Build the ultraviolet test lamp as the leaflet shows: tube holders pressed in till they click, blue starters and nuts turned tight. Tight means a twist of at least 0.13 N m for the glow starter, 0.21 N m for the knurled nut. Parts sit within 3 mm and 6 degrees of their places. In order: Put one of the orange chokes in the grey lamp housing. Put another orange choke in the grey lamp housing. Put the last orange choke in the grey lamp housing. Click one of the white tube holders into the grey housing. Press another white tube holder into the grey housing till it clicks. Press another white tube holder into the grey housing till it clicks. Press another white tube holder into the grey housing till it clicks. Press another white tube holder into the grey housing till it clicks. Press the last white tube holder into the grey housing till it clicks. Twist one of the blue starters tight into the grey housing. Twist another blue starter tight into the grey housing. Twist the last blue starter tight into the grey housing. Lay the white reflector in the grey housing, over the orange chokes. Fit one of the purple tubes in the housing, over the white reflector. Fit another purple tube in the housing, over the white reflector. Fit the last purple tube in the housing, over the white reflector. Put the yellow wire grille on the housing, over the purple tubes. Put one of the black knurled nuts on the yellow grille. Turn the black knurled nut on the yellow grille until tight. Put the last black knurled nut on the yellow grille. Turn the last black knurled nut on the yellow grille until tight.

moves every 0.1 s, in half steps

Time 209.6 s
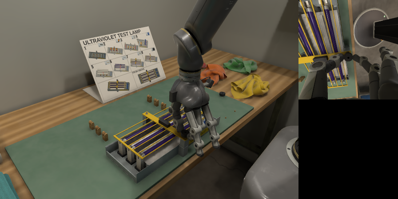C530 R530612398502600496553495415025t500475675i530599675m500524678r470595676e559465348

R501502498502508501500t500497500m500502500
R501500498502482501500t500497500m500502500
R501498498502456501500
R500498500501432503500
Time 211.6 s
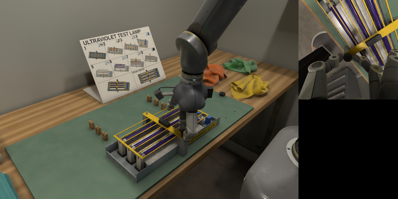C530 R530612398500600502491498600025t500474676i530621660m500522678r470625657e569463353

Rt500514495i500497502m500478491r500493506
R502500501500504500500t500517494i500494505m500476490r500493506
R502498501500522500500t500518494i500493505m500475490r500492506
R502498501500544500500t500517494i500495504m500476490r500492506
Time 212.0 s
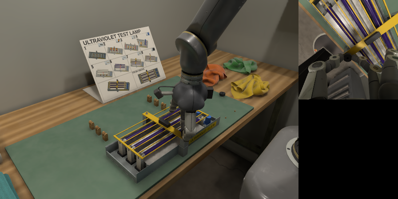C530 R530612398500600502503498600020t500475675i530612667m500519677r470616664e568463353

R500500500500568500500t500516494i500496503m500477490r500492506
R500500500500588500500t500515495i500494504m500479491r500492505
R501500498500598500500t500513495i500497502m500481492r500492505
R501500498500598500500t500513496m500482493r500493504
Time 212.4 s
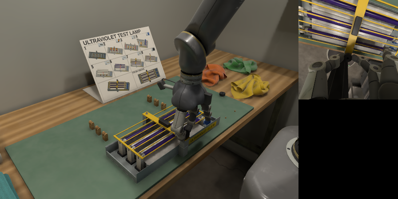C530 R530612398501600502558498582020t500475675i530607671m500519677r470607670e566463352

R501500498500598500500i500499501r500493504
R501500498500600500500t500512496m500482493r500494503
R501500498500600500500r500495502
R500500500500598500500t500511496i500501499m500483493r500496502
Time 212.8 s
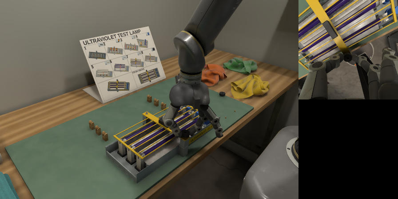C530 R531612398502600500600498508020t500476675i530607671m500519677r470598675e564464351

R500500500500598500500i500501499m500484494r500496502
R498500499500598500500r500496502
R498500499500598500500t500510497i500497502r500497501
R498500499500596500500t500508497m500487495r500499500
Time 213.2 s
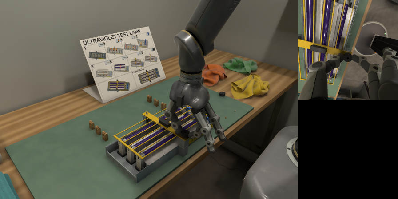C530 R531612398502600498578498437021t500476675i530606671m500520677r470594677e561464349

R498500499500580500500t500503499i500499501m500495498r500501500
R498500499500558500500t500499500i500502499m500501500r500502499
R498500499500532500500t500498500m500502500
R498498499500508500500t500497500i500501499m500502500e492502493
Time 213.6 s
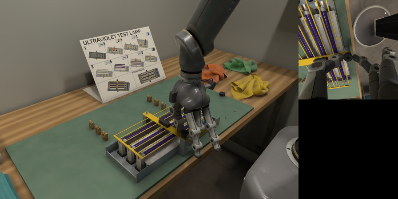C530 R530612398501600498549497413025t500474675i530607671m500522678r470596676e559465348

R500498500500480500500t500497500i500501499m500502500
R500498500500456500500i500500499
R501500503500432500500t500499500m500503500r500505498
R501500503500412500500i500514490m500503500r500517491
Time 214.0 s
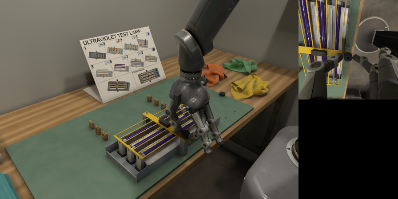C530 R530612398502600498580497440030t500472675i530602674m500525678r470599674e560464348

R500500500500402500500t500499500i500514490m500503500r500519488
R500500500500400500500i500518486r500519487
R502500501500402500500i500515488r500513490
R500500500500402500500r500508493
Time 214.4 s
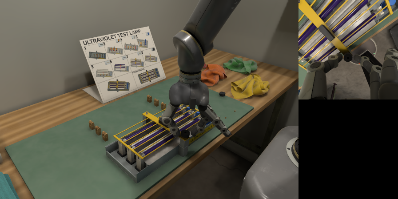C530 R530612398503600500599497513033t500471675i530618663m500527678r470622660e563464350

R500500500500402500500i500508494r500503497
R500498500500402500500i500505496r500504496
R500498500500402500500i500503497r500505496
R500500500500402500500
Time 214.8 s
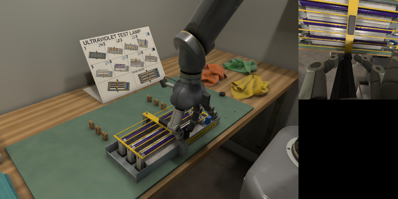C530 R530612398502600502562497578033t500471675i530624658m500527678r470622659e566463351

R500502500500402500500r500504496
R500500500500404500500t500502501m500498501r500501499
R500500500498420499500t500504501m500496501
R500500500498442499500m500496500
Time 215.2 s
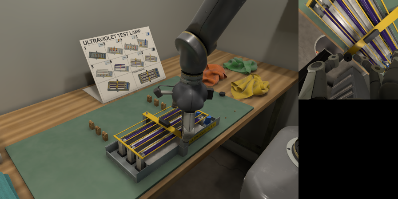C530 R530612398500600503506497600030t500472676i530625657m500526678r470625657e568463353

R499500502500468500500t500502500m500499500
Rt500506498i500498502m500491497r500498502
R502500501t500511496i500493506m500483494r500494505
Rt500516494i500493506m500476491r500493506
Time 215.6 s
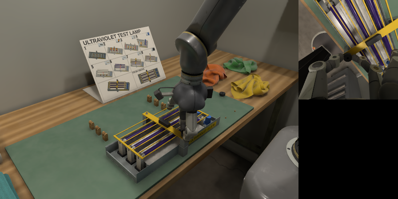C530 R530612398500600503491497600022t500475676i530621660m500520677r470621660e568463353

Rt500514495i500492506m500482493r500492506
Ri500492506r500492506
Rt500513496i500492506m500484494r500492506
Rt500512496i500492505r500492505
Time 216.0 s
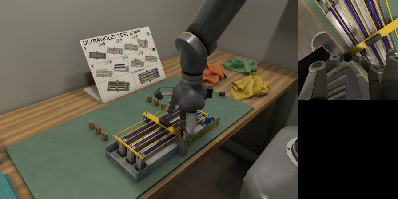C530 R530612398500600503492497600021t500475675i530611668m500519677r470612668e568463353

Ri500492505m500485494r500492505
Ri500492505r500492505
Ri500492505m500485495r500492505
hold
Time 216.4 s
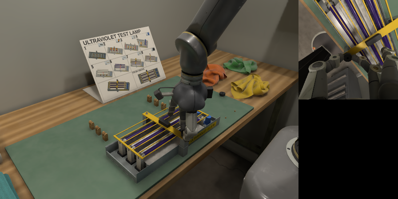C530 R530612398500600503492497600021t500475675i530602674m500520677r470602674e568463353

R502498501500510500500t500511497i500496502m500486495
R502498501499530502500r500499500
R502498501499556502500i500498500
R502500501500580500500t500510497i500498501m500487496r500499500
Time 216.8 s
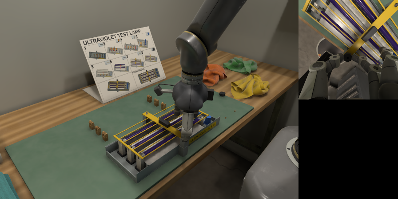C530 R530612398500600503515497599021t500475676i530598675m500520677r470599675e568463352

R502500501498594499500t500509497i500497501m500489496r500497501
R503500499498600499500i500497501m500490496r500496501
R503500499500600500500t500508498m500491497r500496501
R501500498501598498500
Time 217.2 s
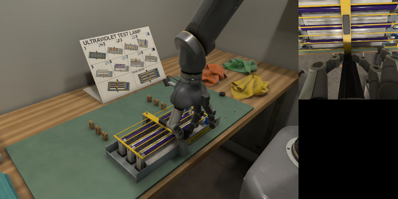C530 R530612398502600501584498554022t500475676i530595676m500520677r470594676e565463351

R501500498501598498500
R501500498500598500500t500507497m500491497
R501500498500598500500m500492497
R501500498500598500500t500506498
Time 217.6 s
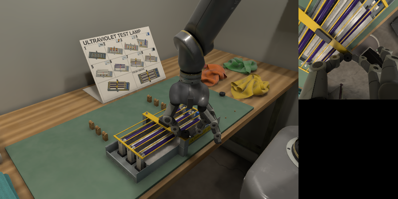C530 R531612398503600499599497490022t500475676i530595676m500520677r470594676e562464350

R500500500500598500500t500507498
R500500500500598500500t500509497m500489496r500501500
R500500500500590500500t500505498m500494498
R500500500500570500500t500501500m500499500r500499500
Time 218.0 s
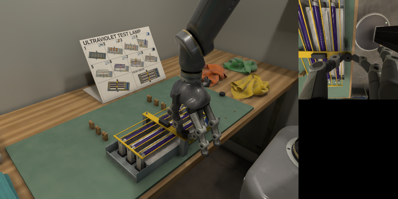C530 R531612398501600498561497421022t500475676i530595676m500521677r470595676e560465348

R500498500500546500500t500498500m500501500r500499500e488504487
R500498500t500497500m500503500
R498498499500492500500t500496500m500504500
R500498500500468500500
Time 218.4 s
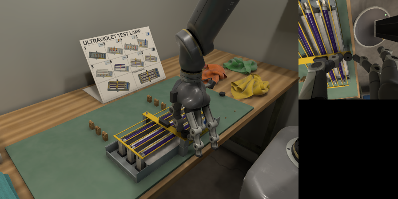C530 R530612398501600497552497415027t500473676i530595676m500523678r470594676e558465346

R502500501500444500500i500512494m500503500r500512494
R500500500500420500500i500520489m500502500r500520489
R500500500500406500500i500520488m500502500
R499500502500402500500i500517488r500517489
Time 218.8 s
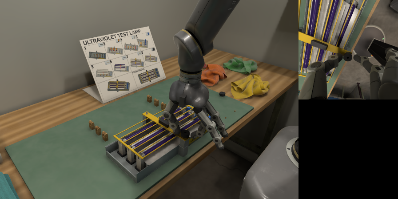C530 R531612398503600499594497466033t500471676i530614665m500527678r470612666e560464348

R499500502502402501500i500511491r500513491
R500498500502402501500i500508494
R501498498500402500500r500504496
R500500500498402499500i500502498
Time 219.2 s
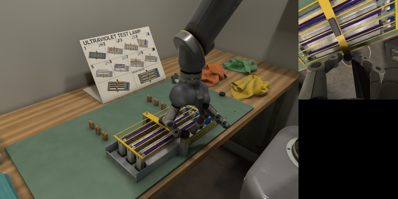C530 R530612398502600501591497541033t500471676i530624657m500527678r470622659e564464350

R499502502500402500500r500502498
R499500502499402502500
R503498499500402500500
R500500500500402500500
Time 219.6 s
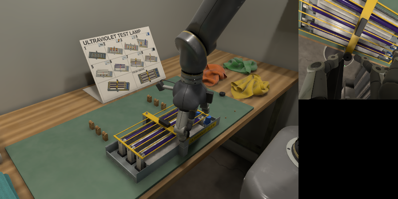C530 R531612398501600502546497589033t500471676i530624657m500527678r470622659e567463351

R498500499500412500500t500505500m500496500r500502498
R500500500500432500500r500502498
R500502500500454500500t500505500m500496500
R500502500500480500500t500502500
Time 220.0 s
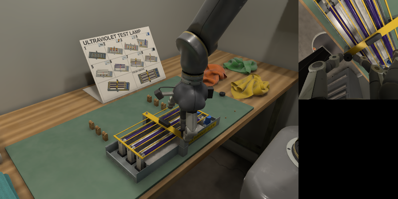C530 R530612398500600503492497600026t500474676i530624657m500523678r470622660e568463352

Rt500508497i500497503m500489496r500501499
R501500503t500515494i500494505m500479491r500497503
Rt500517493i500493506m500477490r500493506
R501498503500510500500t500518494i500492506m500476491r500492506
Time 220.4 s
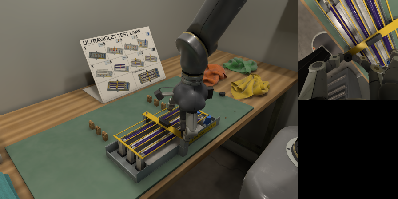C530 R530612398500600503493497600022t500476675i530618662m500521677r470617664e568463352

R501498503500532500500t500519493i500492506m500475490r500492506
R501498503500556500500i500492506r500493505
R501498503500580500500t500518493i500492505m500476490r500493504
R501498503500596500500t500517494i500492505m500477491
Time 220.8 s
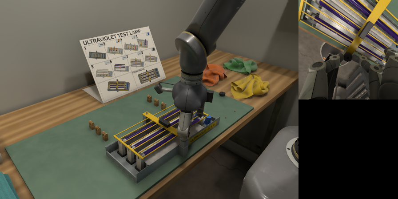C530 R530612398501600502532498595022t500475675i530610668m500520677r470609670e567463352

R501498503500600500500i500492505m500478491r500496503
R502500501500602500500t500516494i500492505m500479492r500493504
R502500501500602500500i500491504m500480492r500495503
R500498500500602500500i500494503r500500499
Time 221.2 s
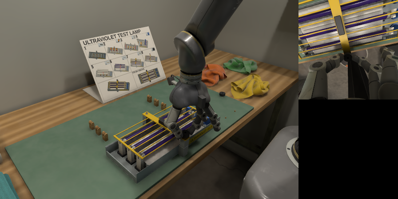C530 R530612398502600501593498537022t500475675i530598675m500521677r470601674e564464351

R500500500500600500500t500515495i500495502m500481493r500499500
R500500500500600500500r500498501
R500498500501598498500r500495502
R500500500501598498500r500496502e480504484
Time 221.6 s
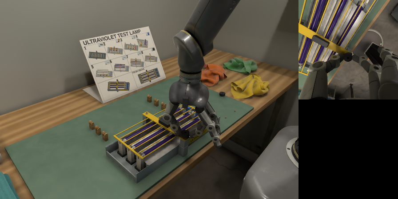C530 R530612398502600499595497470022t500476676i530595676m500521677r470600674e561464349

R500500500500598500500
R500500500500590500500t500508498m500489497
R500500500500570500500t500501500m500499500r500501499
R500500500500544500500t500498500m500501500r500502499e486504486
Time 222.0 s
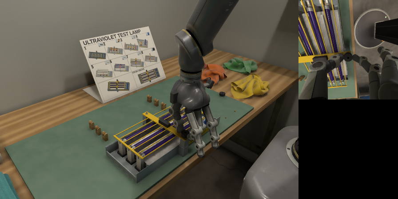C530 R530612398502600498556497417024t500475676i530595676m500522678r470597675e557465346

R500500500500520500500t500497500m500502500
R500498500500494500500t500496500m500503500
R500498500500468500500
R502498501500444500500i500505497r500504498
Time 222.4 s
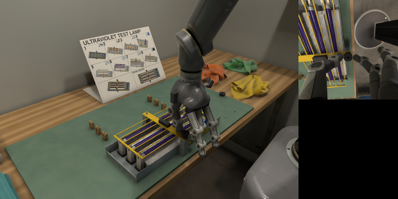C530 R530612398502600498563497422031t500471676i530595676m500525678r470599674e557465345

R500500500500420500500i500516492m500502500r500514491
R500500500500404500500i500517491r500516490
R500500500500400500500i500516490r500516489
R500500500499402502500i500514490m500501500r500512491
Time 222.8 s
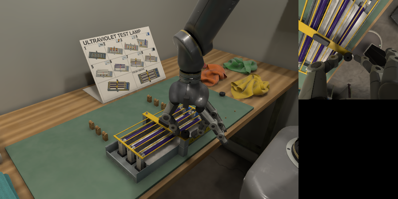C530 R530612398503600499599497484033t500471676i530614665m500527678r470617663e560464347

R499500502499402502500i500511491r500509493
R501500503500402500500i500508494
R502500501500402500500
R500498500500402500500
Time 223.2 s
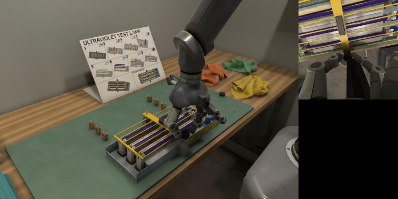C530 R530612398502600501582498557033t500471676i530624658m500527678r470624657e563464350

R500498500500400500500i500501499
R500500500500400500500r500500499
R500500500500402500500
R500500500500412500500t500505500m500495500
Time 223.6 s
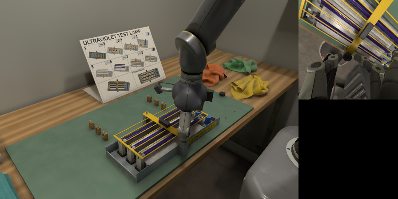C530 R530612398501600503520497598033t500471676i530624657m500527678r470621661e566463351

R500502500499430502500
R500502500499454502500t500505500m500495500
R500500500500480500500t500502499m500497499r500505496
Rt500507497i500495504m500490496r500502498
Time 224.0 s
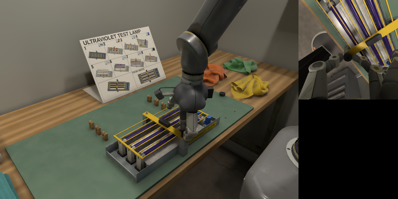C530 R530612398500600503491497600024t500474676i530624657m500522678r470620661e568463352

Rt500509496i500493506m500487495r500498502
Rt500511496i500492506m500486494r500493505
R499498502500512500500t500513495i500492506m500483493r500493505
R499498502500532500500t500514495i500492506m500482493r500493505
